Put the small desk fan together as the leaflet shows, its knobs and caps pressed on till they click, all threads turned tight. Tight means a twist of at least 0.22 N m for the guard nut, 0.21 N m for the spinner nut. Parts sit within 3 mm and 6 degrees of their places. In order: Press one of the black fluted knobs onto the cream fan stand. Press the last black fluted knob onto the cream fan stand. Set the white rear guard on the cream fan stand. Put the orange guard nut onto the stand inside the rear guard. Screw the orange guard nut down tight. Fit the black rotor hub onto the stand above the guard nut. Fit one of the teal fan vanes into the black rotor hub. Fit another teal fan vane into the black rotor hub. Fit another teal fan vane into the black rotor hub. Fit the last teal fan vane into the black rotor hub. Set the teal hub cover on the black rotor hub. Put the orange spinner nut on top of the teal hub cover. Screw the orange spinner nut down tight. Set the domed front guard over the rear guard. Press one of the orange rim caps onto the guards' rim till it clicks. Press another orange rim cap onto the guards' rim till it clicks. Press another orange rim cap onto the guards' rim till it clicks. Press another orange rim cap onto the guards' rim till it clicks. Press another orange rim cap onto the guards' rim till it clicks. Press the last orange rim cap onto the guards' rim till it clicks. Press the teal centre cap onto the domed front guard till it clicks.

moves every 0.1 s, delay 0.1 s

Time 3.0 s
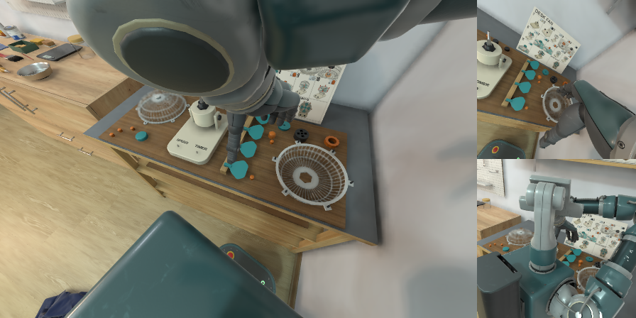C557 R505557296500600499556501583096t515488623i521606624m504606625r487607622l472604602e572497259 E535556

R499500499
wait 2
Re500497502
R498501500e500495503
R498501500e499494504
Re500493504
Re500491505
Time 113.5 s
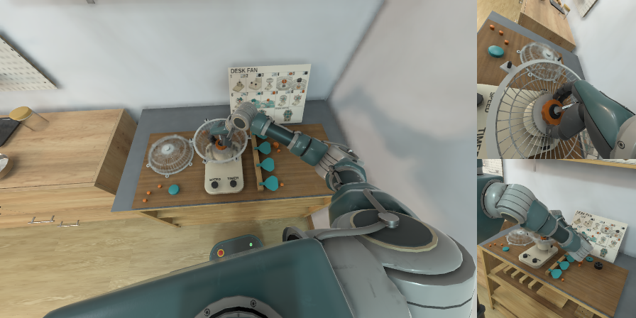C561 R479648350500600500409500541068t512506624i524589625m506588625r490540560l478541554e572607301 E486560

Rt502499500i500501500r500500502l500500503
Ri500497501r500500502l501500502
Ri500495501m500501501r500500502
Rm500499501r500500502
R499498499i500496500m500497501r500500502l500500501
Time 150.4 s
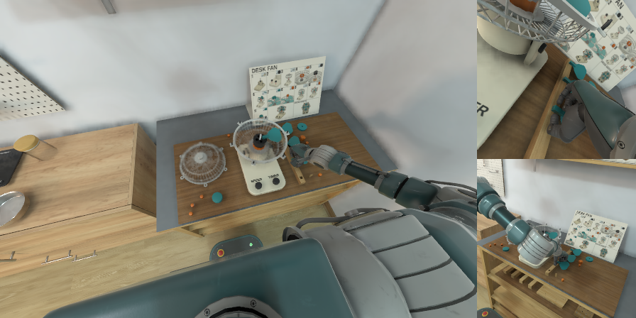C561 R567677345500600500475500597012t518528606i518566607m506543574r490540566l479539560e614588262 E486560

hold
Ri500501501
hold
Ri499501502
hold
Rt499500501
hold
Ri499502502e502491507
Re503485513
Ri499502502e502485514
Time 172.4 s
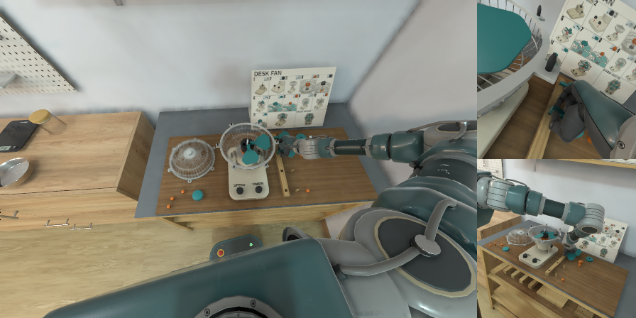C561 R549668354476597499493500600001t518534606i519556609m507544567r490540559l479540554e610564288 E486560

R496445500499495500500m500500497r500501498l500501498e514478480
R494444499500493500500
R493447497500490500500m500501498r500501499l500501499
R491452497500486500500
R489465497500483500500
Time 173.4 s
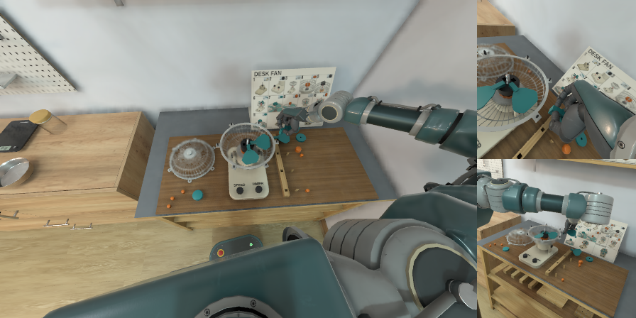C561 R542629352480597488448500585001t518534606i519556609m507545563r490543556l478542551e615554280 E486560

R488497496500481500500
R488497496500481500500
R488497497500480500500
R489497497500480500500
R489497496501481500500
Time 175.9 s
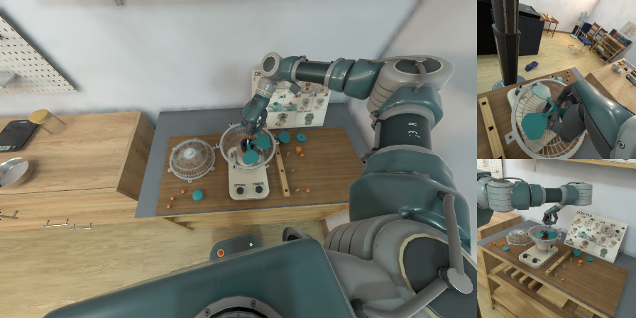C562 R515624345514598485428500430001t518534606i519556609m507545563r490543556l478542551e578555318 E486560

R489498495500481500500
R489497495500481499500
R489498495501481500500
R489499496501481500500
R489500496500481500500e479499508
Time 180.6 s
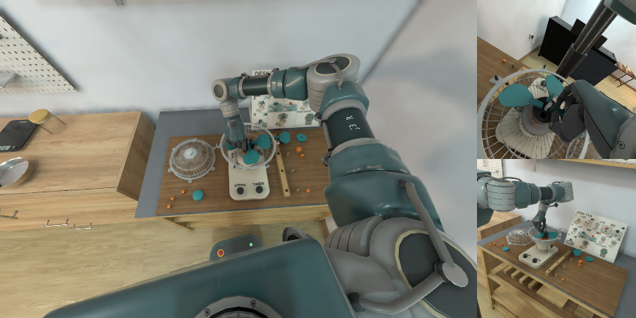C562 R503640340519598502513500401001t518534606i519556609m507545563r490543556l478542551e551560326 E486560

hold
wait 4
Rt500504498i500496498
R500499497t499500500i500499500
Rt500499500i500501500
Rt500498500i500502500
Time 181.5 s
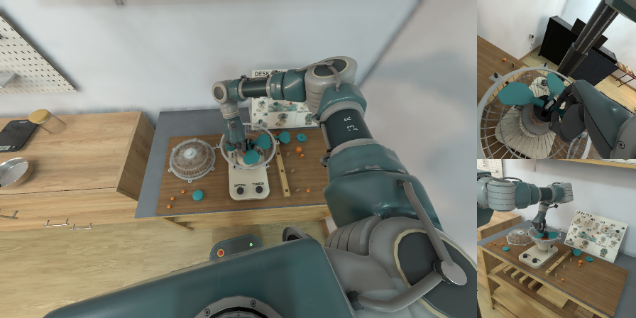C562 R503641340519598502513500401002t517533607i519556609m507545563r490543556l478542551e551561326 E486560

Rt500497500i500503500
R500499498t500497500i500503500
R499498499t500493501i499508499m500499504r500499502l501498502
R499496499m500499507r500498506l500499503
R499493499t500497499m500499509l501498506
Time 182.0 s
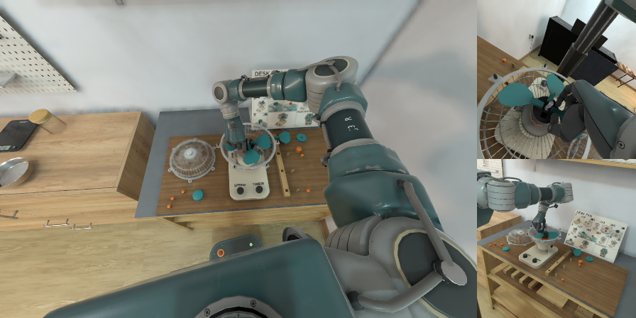C562 R503640340519598502513500401011t517527608i518562608m507544565r490542557l478541552e551561326 E486560

R500490499t500502499l500500504
R499487499t500504499m499500504r500500502l500500502
R499484498r500500502l500500502e500491501
R499482498m500500502e502488500
R499481499r500500502e502488500
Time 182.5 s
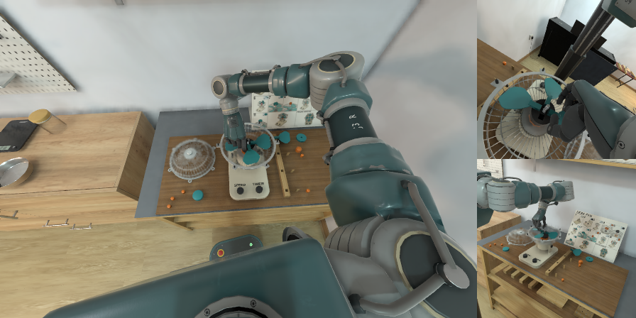C562 R503633340519598503513500401011t517528607i518566608m506543573r490540563l478540557e552556326 E486560

R499483499r500500502l500500501e501491500
R499488498e501496500
R500493499
R500498499l501499501
hold
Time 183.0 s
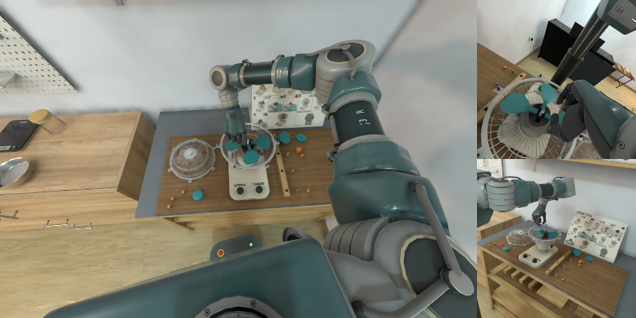C562 R504628340519598503513500401010t517529607i518566608m507543574r490540565l478540559e553553326 E486560

hold
B497504505
B489512519
B477523538
B469531550
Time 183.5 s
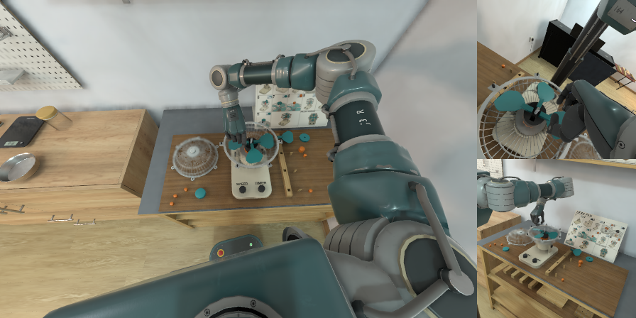C562 R503628339518598502513500401010t517529607i518566608m507543574r490540566l479539560e551553324 E486560

B469532551
B476525540
B487513522
hold
hold
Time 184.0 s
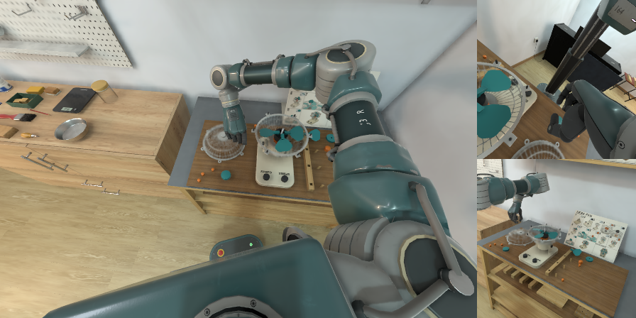C561 R504627342519598503513500401010t517529607i518566608m507543574r490540566l479539560e555554328 E487560

hold
hold
hold
hold
hold
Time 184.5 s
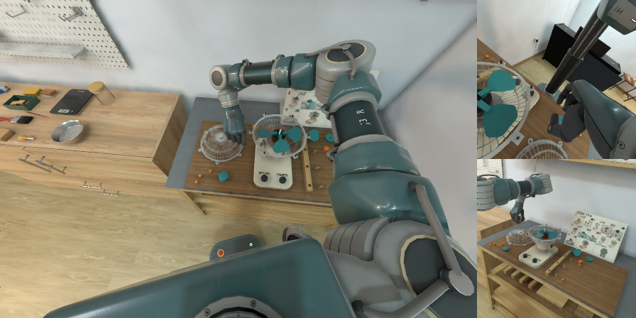C561 R503627340519598503513500401010t517529607i518566608m507543574r490540566l479539560e553553326 E486560

hold
hold
R503495500500504500500t500499500
R506491502500508500500
R511492505500513500500
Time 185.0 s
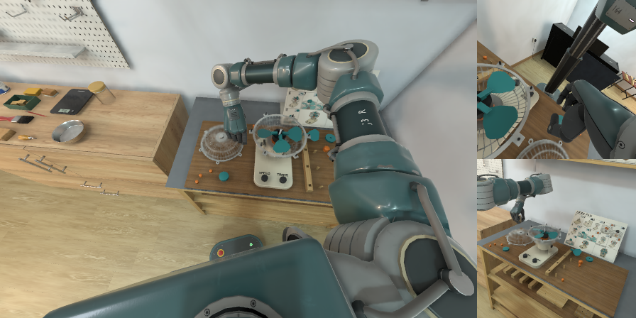C562 R505626341519598501507500400011t517528607i518566608m507543574r490540566l479539560e556553326 E486560

R514497506500517499500
R516501507500519499500
R516502507500519499500e518502496
R516501507500520500500e519501495
R516501508501520500500e519501494
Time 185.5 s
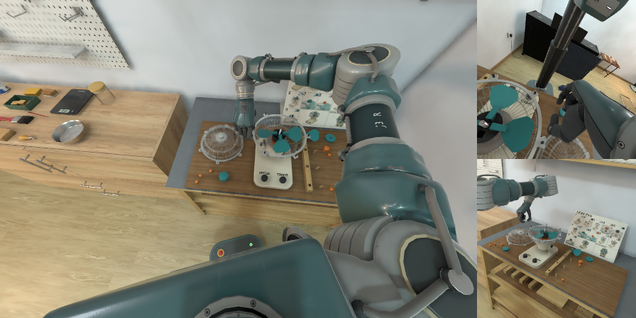C562 R513626345519598494473500404011t517528607i518566608m507543574r490540566l479539560e565554323 E486560

R517501507500519499500e517502494
R517501507500519499500e517502494
R516502507500519500500
R516501507500519500500
R516501507500519500500
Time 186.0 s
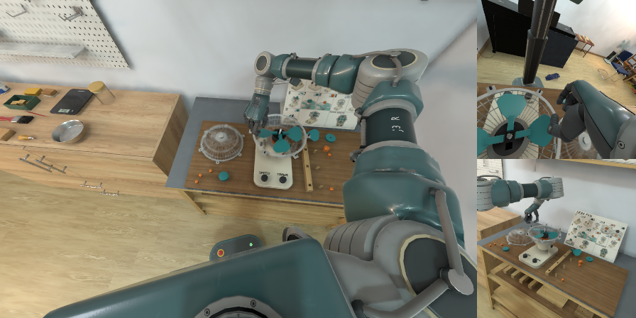C562 R522627350517598487441500419011t517528607i518566608m507543574r490540566l479539560e575554319 E486560

R517501507500519499500
R517502507500519499500
R517502507500519500500e515501492
R517501507500519500500e515500491
R516501507500519500500e515501490
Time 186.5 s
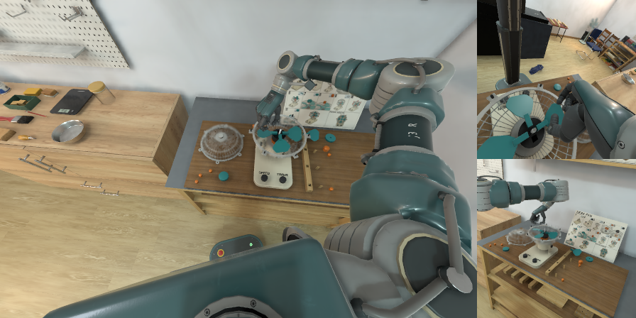C562 R532628355512597481414500448011t517528607i518566608m507543574r490540566l479539560e584555314 E486560

R516501507500519500500e514502491
R517502507500519500500e514502490
R517502507500519500500
R517501507500519500500
R517501506500519500500
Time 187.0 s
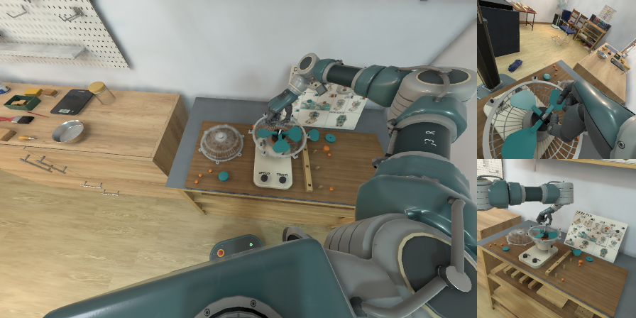C562 R540629359505597477402500478011t517528607i518566608m507543574r490540566l479539560e592556309 E486560

R517501506500520500500
R516502507500520500500
R516502507500519500500
R517502506500519500500e511499490
R517501506500519500500e510498491
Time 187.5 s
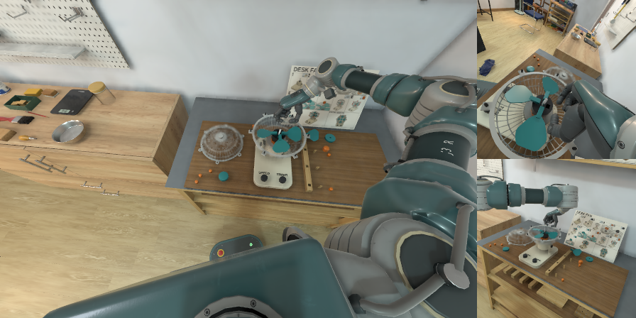C562 R549630364496597476401500515011t517528607i518566608m507543574r490540566l479539560e599556302 E486560

R517501506500519500500
R517501506500519500500
R517502506500519500500
R517502506500519500500
R516502506500519500500
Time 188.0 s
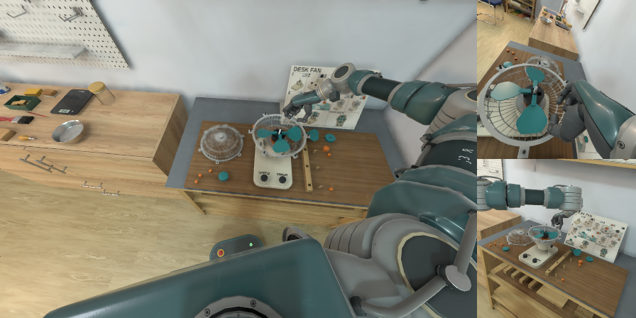C561 R559632369487597478414500551011t517528607i518566608m507543574r490540566l479539560e605556295 E486560

R516501506500519500500
R516501506500519500500
R517502506500519500500
R517506506500520500500e505498494
R516512506500519500500
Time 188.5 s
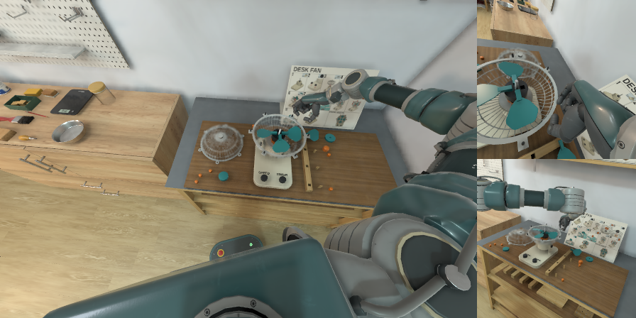C561 R568635374480596483438500579011t517528607i518566608m507543574r490540566l479539560e609556290 E486560

R516517506501519501500
R517523505500519500500
R517526505500519500500
R516528506501519500500
R516529506501520500500
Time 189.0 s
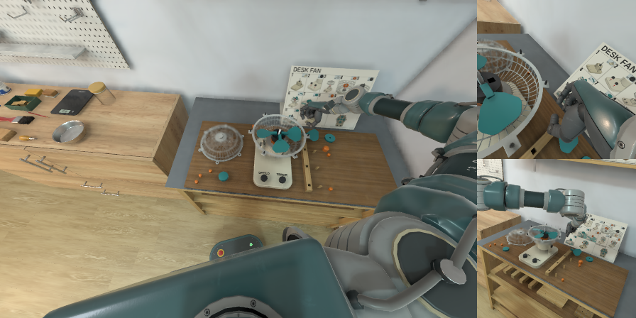C561 R576647378474596491466500594011t517528607i518566608m507543574r490540566l479539560e609559289 E486560

R516529506500519500500
R516529506500519500500e494516506
R515528505501519500500
R514524504501516500500
R511519504501513500500
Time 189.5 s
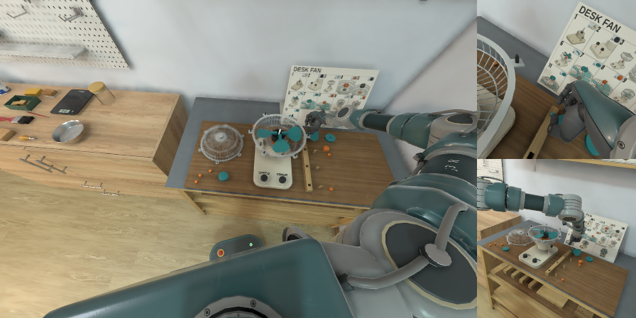C561 R585662382472596500500500600011t517528607i518566608m507543574r490540566l479539560e606565292 E486560

R506513503501510500500
R503508501500507499500
R501503499
hold
hold
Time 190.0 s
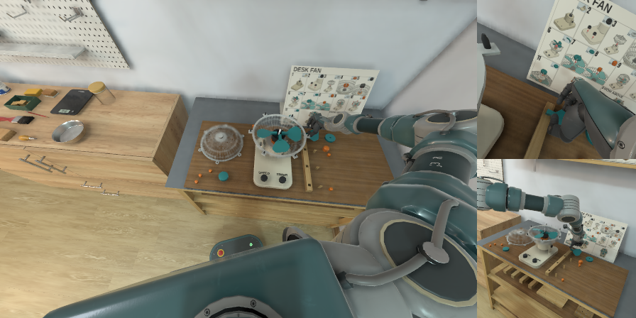C561 R588667383472596503511500599011t517528607i518566608m507543574r490540566l479539560e604567295 E486560

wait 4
R497497498
hold
hold
hold
R496506501
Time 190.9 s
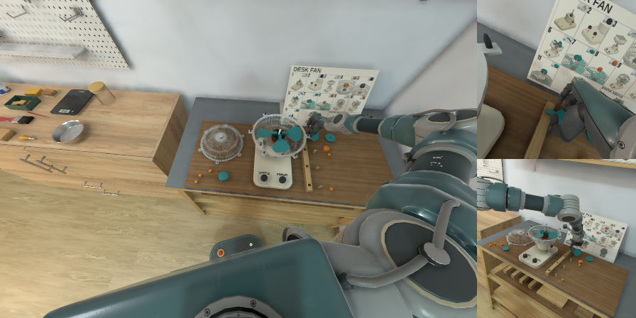C561 R587667383472596503510500599011t517528607i518566608m507543574r490540566l479539560e604566295 E486560

R494514503501500500500
R495518501
R497517500
R498513498
R499509498500501500500
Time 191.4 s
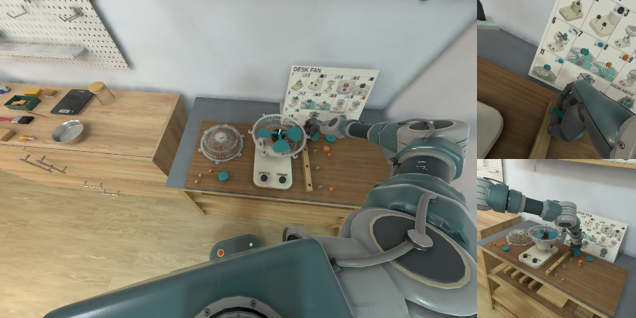C562 R586676384472596503510500599011t517528607i518566608m507543574r490540566l479539560e601576296 E486560

hold
R498500498
R498500498r500500501
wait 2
R498499499t500505500i500495500
R498498499
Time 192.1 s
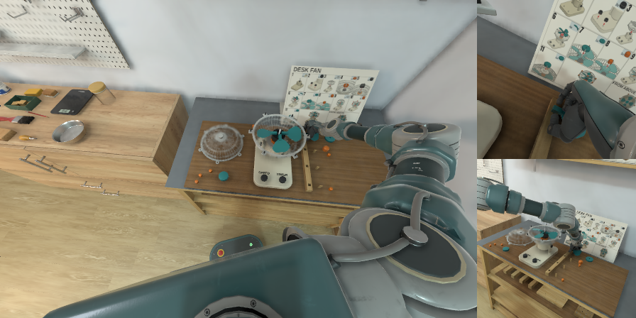C561 R586677385472596504511499599010t517529607i518565608m507543574r490540566l479539560e601577296 E486560

R498497499i500495500
Rt500502500i501495500
R498498499i501495500
Rt500502500i501495500
Rt500500499i500497500
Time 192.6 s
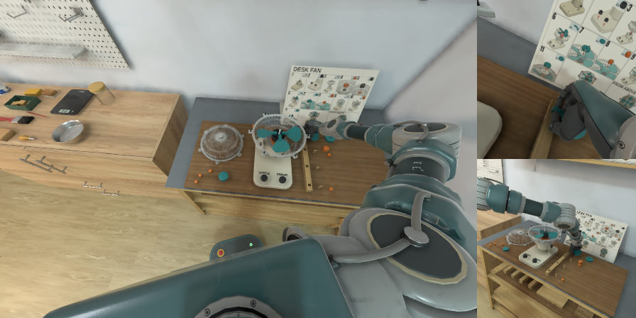C561 R586677385472596503511500599002t517533607i519557608m507543574r490540566l479539560e601576296 E486560

Rt500501498i500498498m500500499r500500499
Rt501504497i501495496m500500497r500500497l500500498
Rt501507496i501493495l501500497
Rt501506497i501494497m500500497r500500497
Rt501507497i502492496m500500497r500500497l501501497
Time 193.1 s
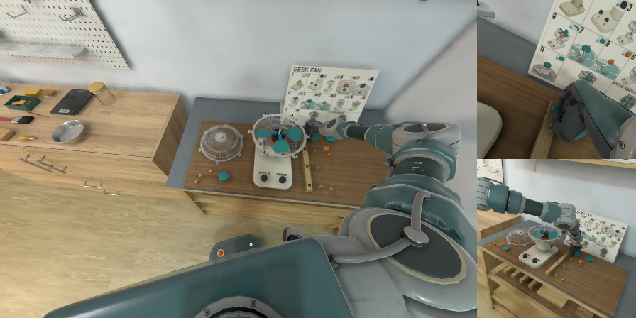C561 R586677385472596503511500599001t518534606i519557607m507543571r490540563l479539557e601576296 E486560

R498496498m500500497r500500497
R498492498m500500497r500500497l500500498e503501496
R497482498500499500500m500500497r500501497l500500498e506493496
R495473497500497500500e508483497
R490461495500492500500m500500497r500501497l500501498e512476493
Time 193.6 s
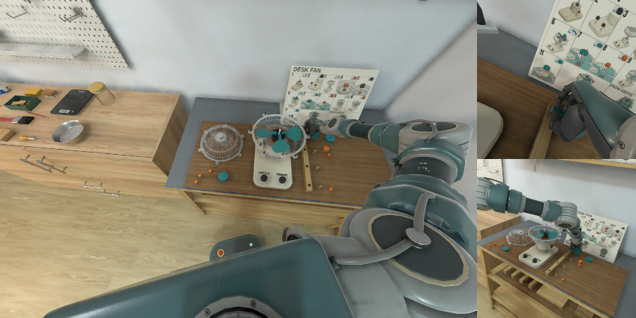C562 R585671384472596503509500600001t518534606i520556608m507543567r490541559l479540554e603572295 E486560

R485454492500487500500e515477487
R482452490500484500500e514480486
R480453490500483499500m500501498r500501499l500501498
R479455491500482499500
R479457491499481500500
